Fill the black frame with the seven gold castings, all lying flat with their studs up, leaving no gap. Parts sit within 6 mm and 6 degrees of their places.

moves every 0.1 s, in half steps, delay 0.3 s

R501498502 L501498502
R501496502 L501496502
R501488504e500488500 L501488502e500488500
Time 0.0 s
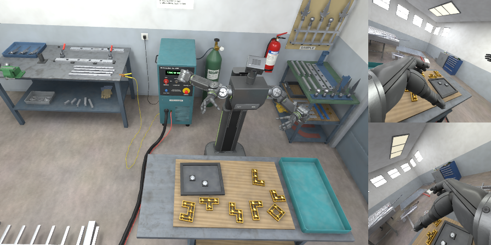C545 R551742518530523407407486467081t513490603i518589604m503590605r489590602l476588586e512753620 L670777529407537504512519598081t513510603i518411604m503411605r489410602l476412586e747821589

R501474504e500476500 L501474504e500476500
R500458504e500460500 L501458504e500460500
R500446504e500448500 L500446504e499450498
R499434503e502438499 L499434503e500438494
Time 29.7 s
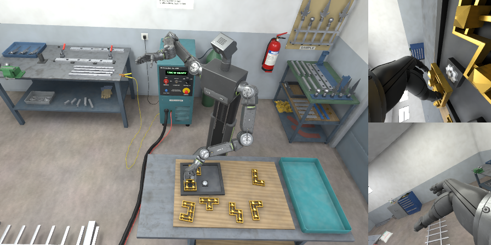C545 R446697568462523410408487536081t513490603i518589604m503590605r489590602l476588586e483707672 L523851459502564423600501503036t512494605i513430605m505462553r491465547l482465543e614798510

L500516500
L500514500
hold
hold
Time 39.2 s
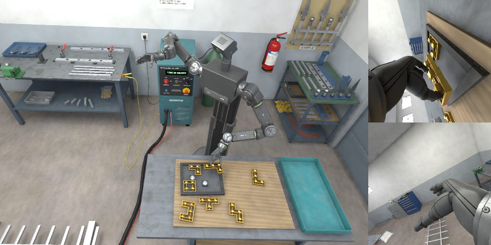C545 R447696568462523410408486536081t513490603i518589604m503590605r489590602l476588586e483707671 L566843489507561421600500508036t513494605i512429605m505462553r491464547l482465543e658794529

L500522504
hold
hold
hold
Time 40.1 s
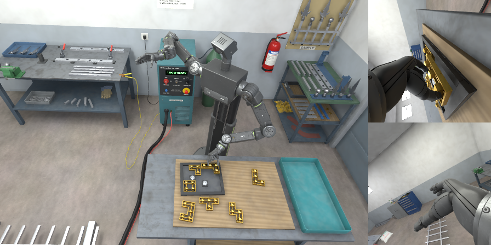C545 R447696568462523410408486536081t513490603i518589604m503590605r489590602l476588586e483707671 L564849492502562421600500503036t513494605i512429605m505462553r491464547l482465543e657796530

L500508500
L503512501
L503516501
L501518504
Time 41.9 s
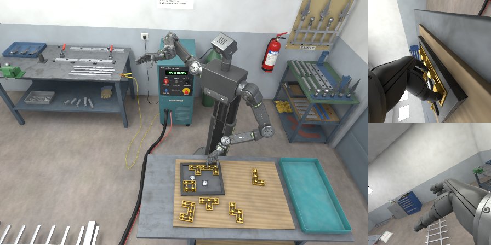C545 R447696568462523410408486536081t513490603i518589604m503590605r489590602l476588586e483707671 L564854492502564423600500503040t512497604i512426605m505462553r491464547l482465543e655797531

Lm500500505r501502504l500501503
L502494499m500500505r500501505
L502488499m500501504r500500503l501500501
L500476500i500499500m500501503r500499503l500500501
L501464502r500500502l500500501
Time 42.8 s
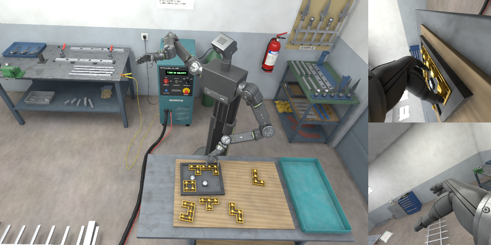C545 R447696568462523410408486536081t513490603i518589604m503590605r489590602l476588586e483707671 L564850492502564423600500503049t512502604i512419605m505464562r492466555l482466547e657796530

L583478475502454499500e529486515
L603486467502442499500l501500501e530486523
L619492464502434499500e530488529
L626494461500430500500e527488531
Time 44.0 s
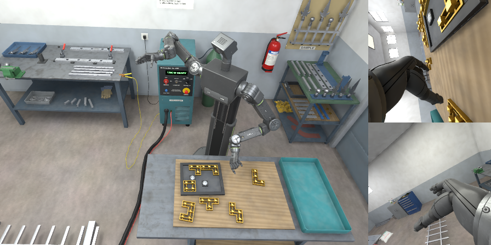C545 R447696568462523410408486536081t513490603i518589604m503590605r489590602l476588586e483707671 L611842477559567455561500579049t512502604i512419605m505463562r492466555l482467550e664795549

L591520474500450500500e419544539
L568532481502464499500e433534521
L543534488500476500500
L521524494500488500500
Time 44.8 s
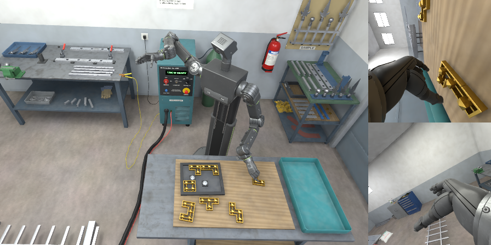C545 R447696568462523410408486536081t513490603i518589604m503590605r489590602l476588586e483707671 L638848469573568489515500599049t512502604i512419605m505463562r492466555l482468550e647806561

hold
hold
L500502500
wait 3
L500514500
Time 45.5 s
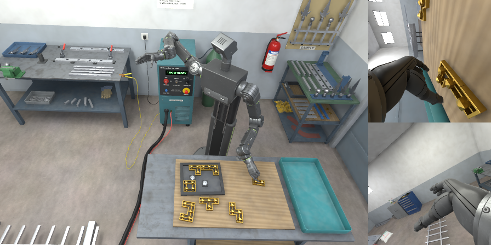C545 R447696568462523410408486536081t513490603i518589604m503590605r489590602l476588586e483707671 L638848469573568489515500599049t512502604i512419605m505463562r492466555l482468550e647806561

L500526500t500497500i500503500
L498536501t500494501i500506501
L500534500t500498500i500502500
L500526500t500496500i500504500
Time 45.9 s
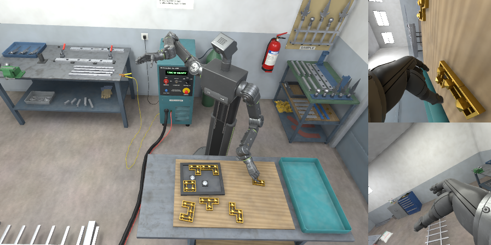C545 R447696568462523410408486536081t513490603i518589604m503590605r489590602l476588586e483707671 L638850469573568489515500599047t512501605i512420605m505463562r492466555l482468550e646806561

L502518499
Lt500497500i500504500
Lt500497500i500504500
Lt500497500i500504500
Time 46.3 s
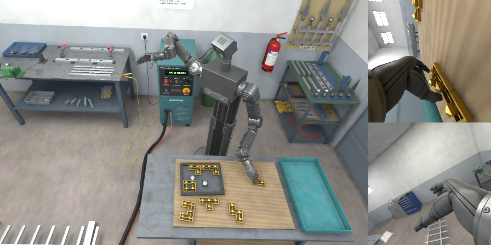C545 R447696568462523410408486536081t513490603i518589604m503590605r489590602l476588586e483707671 L637855469573568489515500599039t512496605i512425606m505463562r492466555l482468550e645807561

Lt500501500i500501500
Lt501492500i501509500m500500499r500500499l500500499
Lt501482499i502517499m500500497r500500497l501500498
L503496501499500498500t501477497i502522497
L501490502499500492500m500500497l501500498
L500478500498500488500t501476497i502523496m500500497r500500498l501500498
L498464501499500487500t501477497r500500498
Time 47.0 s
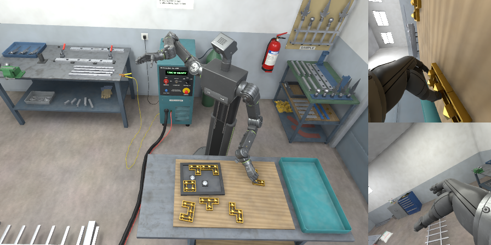C545 R447696568462523410408486536081t513490603i518589604m503590605r489590602l476588586e483707671 L637855469573568489515500599036t513494605i513429606m505463560r492466553l482467549e645807561

L496452501498504490500m500500497r500500498l500500498
L493446503500510494500t501476497r500500498l500500498e500498517
L485448501499522496500e507494525
L477458502499532498500m500500498r500499498l500499498
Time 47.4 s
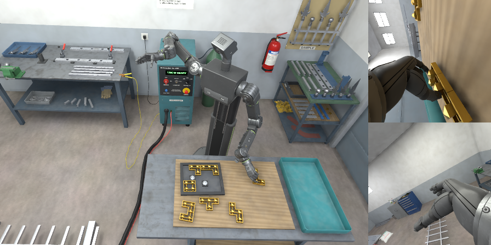C545 R447696568462523410408486536081t513490603i518589604m503590605r489590602l476588586e483707671 L637851469577563488515500599035t513494605i513429605m505463557r492466551l483467547e645807561

L468472501500546500500
L458484503500556500500
L454490502500564500500m500499499r500499499l500499499
L450494504500568500500
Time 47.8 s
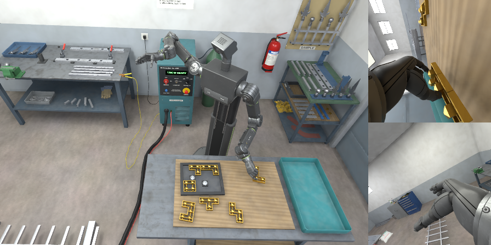C545 R447696568462523410408486536081t513490603i518589604m503590605r489590602l476588586e483707671 L634843469576561478527500596035t513494605i513429605m505463554r492466549l482467544e648805564

L450496504500570500500
L450500504500572500500
L450500504501572502500
L452500503501572502500
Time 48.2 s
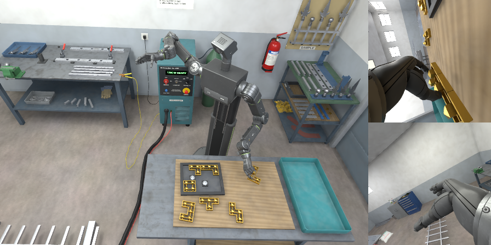C545 R447696568462523410408486536081t513490603i518589604m503590605r489590602l476588586e483707671 L625841468562561450563500578036t513494605i513429605m505462553r492465548l482466543e659799565

L451500501503570501500
L453502501502570499500
L452500499500570500500
L452500499500570500500
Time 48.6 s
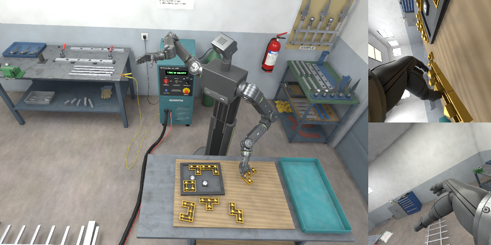C545 R447696568462523410408486536081t513490603i518589604m503590605r489590602l476588586e483707671 L616841468537561430588500547036t514494605i513429605m505462553r492465548l482466543e671789558

L452500499500572500500
L452500497503572501500
L454500496503572501500
L453500494502570499500
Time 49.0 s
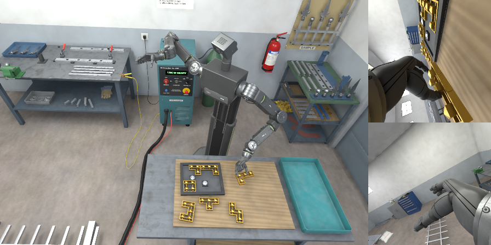C545 R447696568462523410408486536081t513490603i518589604m503590605r489590602l476588586e483707671 L608841468512561422599500514036t514494605i513429605m505462553r492465548l482466543e678779545

L453500494500570500500
L453498494500570500500
L455498494500570500500
L456498491502570499500e459486419
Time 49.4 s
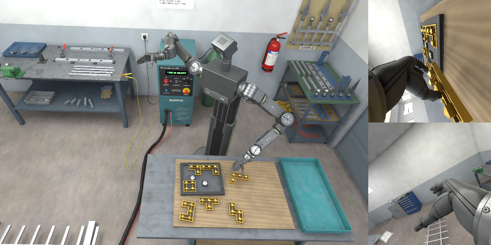C545 R447696568462523410408486536081t513490603i518589604m503590605r489590602l476588586e483707671 L599842467480561424597500474036t514494605i513429605m505462553r492465548l482466543e679771528

L456498491501570497500
L456498491501570497500
L455498489501570497500
L453498490501570497500t499476497r499499499l500499500
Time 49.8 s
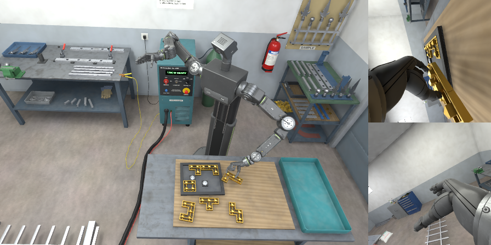C545 R447696568462523410408486536081t513490603i518589604m503590605r489590602l476588586e483707671 L589842467448561440576500435036t514494605i513429605m505462553r492465548l482466543e673768515

L452500491499570498500
L450500491499570498500
L450502493500566500500
L455504494500558500500
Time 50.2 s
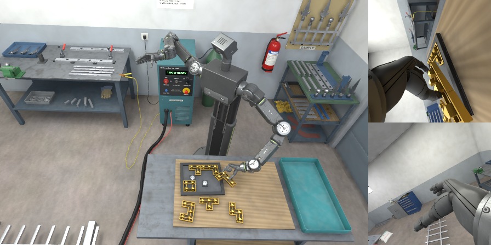C545 R447696568462524410408486536081t513490603i518589604m503590605r489590602l476588586e483707671 L582842466431561461549500413036t513494605i513429605m505462553r491464547l482465543e661774506

L464512496500546500500e406516461
L473520497499532498500e421508468
L485528499499520498500e436506477
L492534501e449508485
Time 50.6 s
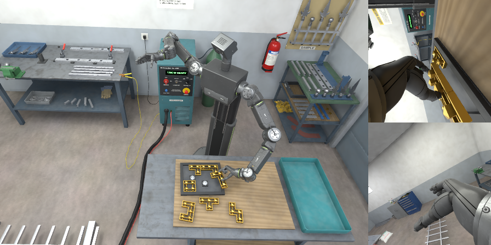C545 R447696568462524411408486536081t513490603i518589604m503590605r489590602l476588586e483707672 L574843465422561488515500401036t513494605i513429605m505462553r491464547l482465543e645779499

L499532503e465508492
hold
hold
hold
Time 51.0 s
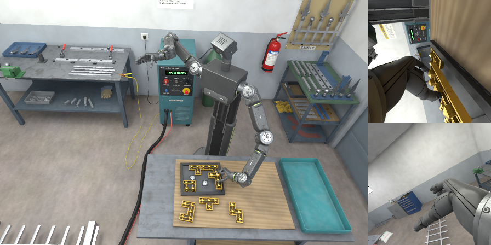C545 R447696568462523410408486536081t513490603i518589604m503590605r489590602l476588586e483707672 L571848465421562498503500400036t513494605i513429605m505462553r491464547l482465543e636780496

hold
L503498501
hold
hold
hold
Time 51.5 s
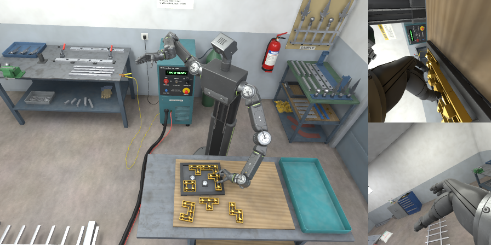C545 R447696568462523410408486536081t513490603i518589604m503590605r489590602l476588586e483707672 L571849465421562498503500400036t513494605i513429605m505462553r491464547l482465543e635781496

hold
L501500504501500502500
L500502504
L500508504t501476497e490500495
L500510504501500502500e485500495
L501514502e483502496
L503516501e482504498
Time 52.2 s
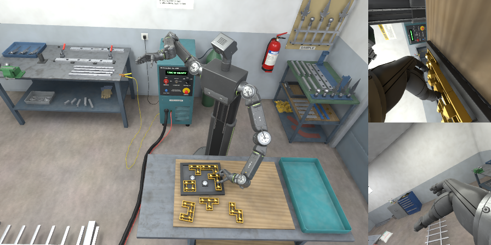C545 R447696568462523410408486536081t513490603i518589604m503590605r489590602l476588586e483707672 L571850465421561498503500400036t513494605i513429605m505462553r491464547l482465543e634781496

L503516501e482504498
L503512501
hold
L501502502
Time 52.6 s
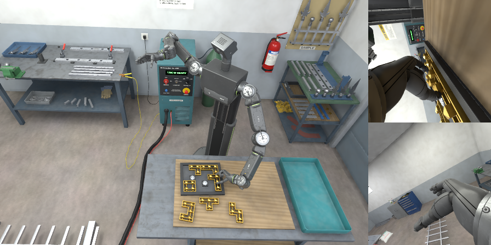C545 R447696568462523410408486536081t513490603i518589604m503590605r489590602l476588586e483707672 L571853465421561498503501400036t513494605i513429605m505462553r491464547l482465543e632781495

hold
hold
hold
L501498502500500496500t500488499i500512499
L501498502500500494500t501500500i500501500
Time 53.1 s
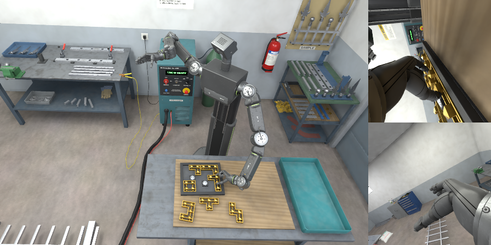C545 R447696568462523410408486536081t513490603i518589604m503590605r489590602l476588586e483707672 L571854465421561498503501400036t513494605i513429605m505462553r491464547l482465543e630782495

L501498502500500494500t500501500i500499500
Lt500501500i500499500
Lt500501500i500498500
Lt500502500i500498500
Lt500506500i500493500m500501503r500502502l500502502
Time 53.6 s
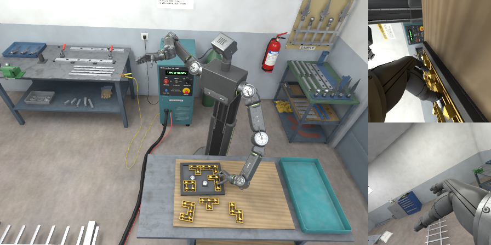C545 R447696568462523410408486536081t513490603i518589604m503590605r489590602l476588586e483707672 L570854465423563498503501400039t513496605i513427605m505462553r491464547l482465543e631781495

Lt500505500m500501506r501502503l500501502
Lt500503500m500501506r500501505l501502505
L503496501m500500505r500501504l500500503
L503488503m500500504r500500502l500500502
L501476504r500500502l500500501
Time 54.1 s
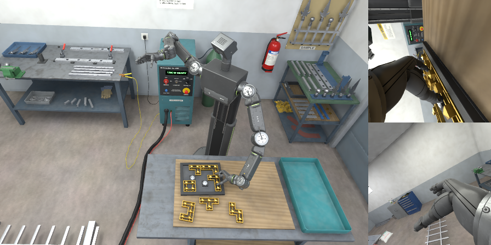C545 R447696568462523410408486536081t513490603i518589604m503590605r489590602l476588586e483707672 L571854465423563498503501400048t513502605i513420605m505464558r492466550l482466546e631781495

L501462502l500500501e529476491
L501446502r500500502l500500501e538466488
L503430501r500500502l501500501
L503432503
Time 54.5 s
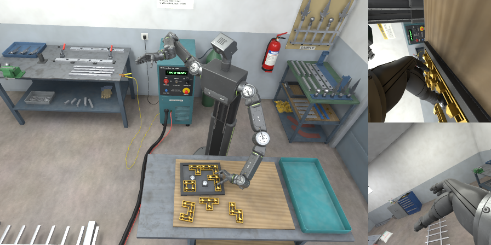C545 R447696568462523410408486536081t513490603i518589604m503590605r489590602l476588586e483707672 L571851466423563498503501400048t513502605i513420605m505464562r492466553l481467548e634779495

L501454502
L501478502l500500501
hold
hold
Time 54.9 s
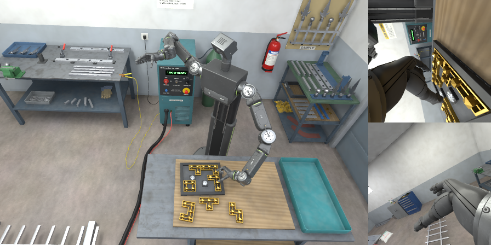C545 R447696568462523410408486536081t513490603i518589604m503590605r489590602l476588586e483707672 L571841466423564498503500400048t513502605i513420605m505464562r492466555l482467549e641773493

L501498502
B500500499
B499501491
B498503475
B497505457
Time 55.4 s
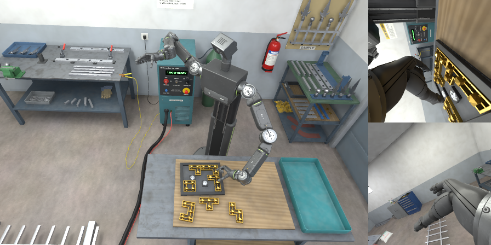C545 R447696568462523411408486536081t513490603i518589604m503590605r489590602l476588586e483707672 L570840465423563498503501400048t513502605i513420605m505464562r492466555l482467550e641773493

B496507443
B496508434
B496508431
B496507434
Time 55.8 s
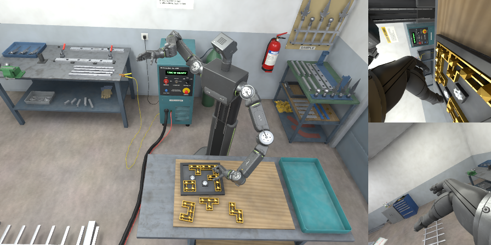C545 R446696586451523416413486548081t513490603i518589604m503590605r489590602l476588586e494707682 L555840468423563508490501401048t513502605i513420605m505464562r492466555l482467550e631773487

B496506443
B497505456
B498503473
hold
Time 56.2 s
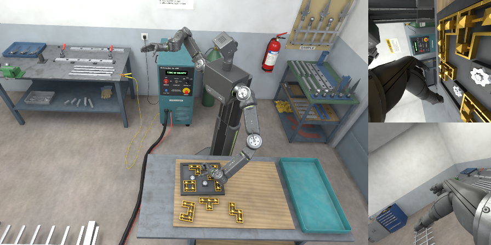C545 R449696609438523425422486561081t513490603i518589604m503590605r489590602l476588586e514707697 L537840474425563521474501404048t513502605i513420605m505464562r492466555l482467550e613773480

hold
hold
hold
hold
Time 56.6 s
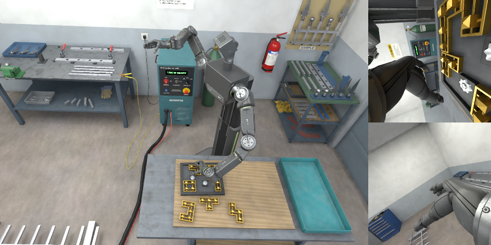C545 R450696615434523429425486565081t513490603i518589604m503590605r489590602l476588586e519707700 L532840477427563524469501405048t513502605i513420605m505464562r492466555l482467550e608773479

hold
L511498494500494500500i500499500
L521500483500486500500
L537500467500472500500
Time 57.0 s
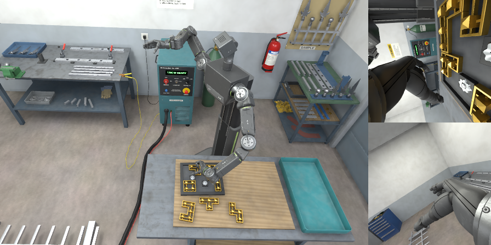C545 R450696615434523428425486565081t513490603i518589604m503590605r489590602l476588586e519707700 L532840477427563524469501405048t513502605i513420605m505464562r492466555l482467550e608773479

L551500453500460500500
L567500438501448502500
L579502427499438503500
L585502421499432503500
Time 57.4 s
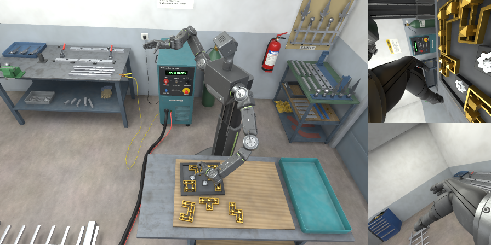C545 R450696615434523428425486565081t513490603i518589604m503590605r489590602l476588586e519707700 L536840472424564515481501402048t513502605i513419605m505464562r492466555l482467550e614771478

L588502417498430501500
L587502418498430501500
L587502418498430501500
L585502419498430501500
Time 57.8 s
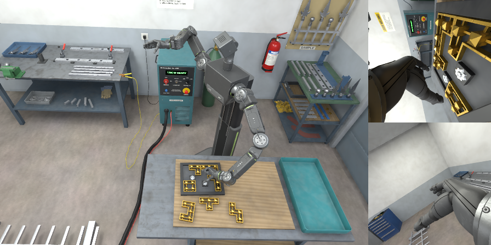C545 R450696615434523428425486565081t513490603i518589604m503590605r489590602l476588586e519707700 L551841457424563483523501403048t513502605i513419605m505464562r492466555l482467550e628766479

L586502416498430501500
L584502417498430501500
L584502417498430501500
L582502418498430501500
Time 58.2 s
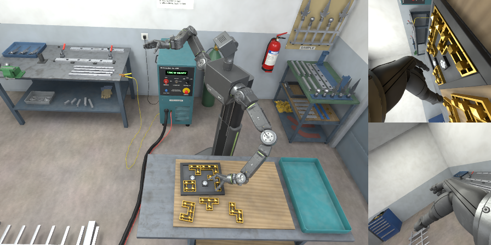C545 R450696615434523428425486565081t513490603i518589604m503590605r489590602l476588586e519707700 L563841444435563458555500416048t513502605i513419605m505464562r492466555l482467550e638760481

L581504416498430501500
L581504416498430501500
L580506416498430501500e516510513
L572510424498436501500
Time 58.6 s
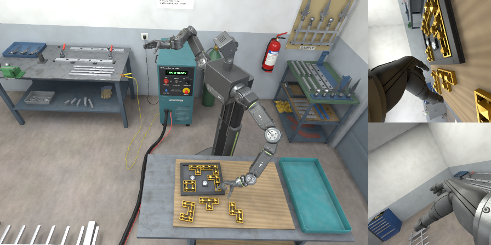C545 R450696615434523428425486565081t513490603i518589604m503590605r489590602l476588586e519707700 L579842427459562433585500448048t513502605i513419605m505464562r492466555l482467550e643757483

L563514434498446501500
L546526453500458500500
L532532466498470501500
L517528483
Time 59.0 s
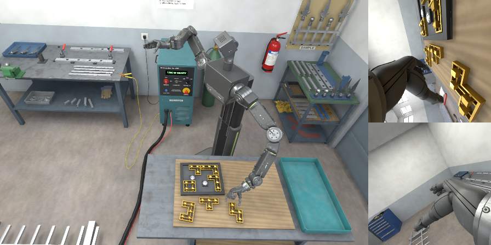C545 R450696615434523428425486565081t513490603i518589604m503590605r489590602l476588586e519707700 L591843415482562424597500477048t513502605i513419605m505464562r492466555l482467550e645760485

hold
hold
L500500500
L500498500500500500500
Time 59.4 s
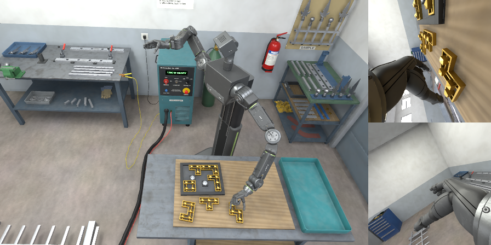C545 R450696615434523428425486565081t513490603i518589604m503590605r489590602l476588586e519707700 L595848411492561422599500490048t513502605i513419605m505464562r492466555l482467550e644766487

hold
hold
hold
hold
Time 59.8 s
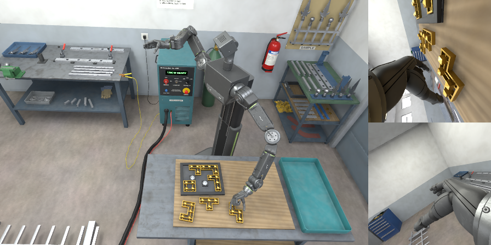C545 R450696615434523429425486565081t513490603i518589604m503590605r489590602l476588586e519707700 L595848410492561422599500490048t513502605i513419605m505464562r492466555l482467550e644766487

hold
L500498504
hold
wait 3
L502512499
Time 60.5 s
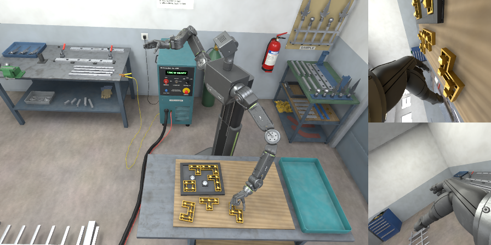C545 R450696615434523429425486565081t513490603i518589604m503590605r489590602l476588586e519707700 L595848411492561422599500490048t513502605i513419605m505464562r492466555l482467550e644766487

L502526499t500498500i500503500
L502536499t500495501i500506501
L501534502t500498500i500502500
L501526502t500496500i500504500
L499516503t500498499
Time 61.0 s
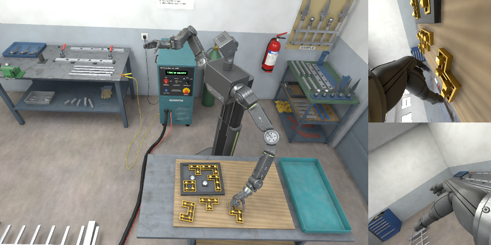C545 R450696615434523428425486565081t513490603i518589604m503590605r489590602l476588586e519707700 L595851411492561422599500490045t513500605i513422606m505464562r492466555l482467550e642769488

L499508503t500497500i500504500
L501502502t500497500i500504500
Lt500496500i500504500
Lt500501500i500500499
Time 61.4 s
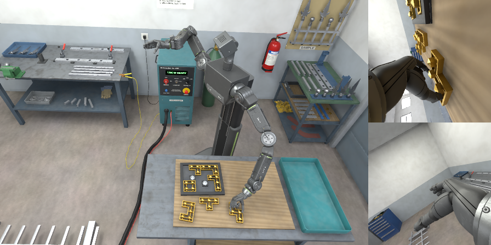C545 R450696615434523429425486565081t513490603i518589604m503590605r489590602l476588586e519707700 L595855411492561422599500490039t513496604i513426606m505464562r492466555l482467550e640772488

Lt500492500i500508500m500500499r500500499l500500499
Lt501483499i501517499m500500497r500500497l500500498
L501494502t501477498i502523498l501500498
L501488502m500500497l501500498
L501476502t501475496i502523496m500500497r500500498l501500498
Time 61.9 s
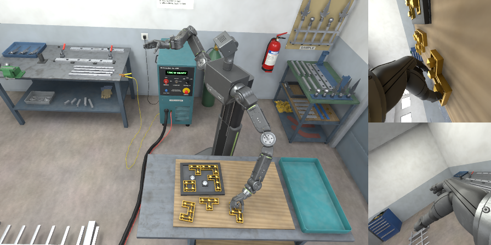C545 R450696615434523429425486565081t513490603i518589604m503590605r489590602l476588586e519707700 L595855411492561422599500490036t513494605i513429605m505463560r492466553l482467548e640772488

L501462502r500500498
L499450509500504500500m500500497r500500498l500500498
L492440518500510500500
L479444536500522500500t501476497i502524496m500500498r500500498l500500498
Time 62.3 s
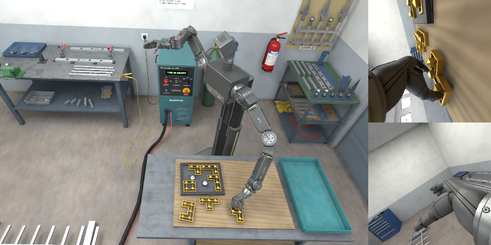C545 R450696615434523429425486565081t513490603i518589604m503590605r489590602l476588586e519707700 L595852410492562422600500490035t513494605i513429606m505463557r492466551l483467546e642770488

L466456556500534500500m500500498r500500498
L452470576500548500500
L439482594500560500500
L433488606500568500500m500499499r500499499l500499499
